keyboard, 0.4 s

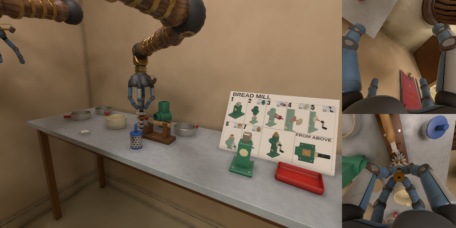R -156 198 888, 0 100 0, -100 0 -1, 24, tips 0 -21 179, 21 -1 179, 0 22 179, -22 0 179. L -891 -24 876, 0 100 0, 82 0 -58, 195, tips 0 110 179, 110 0 179, 0 -110 179, -110 0 179. Camera 365, 1 26 97, 100 -3 0

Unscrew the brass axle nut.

R> r1 q42 x15
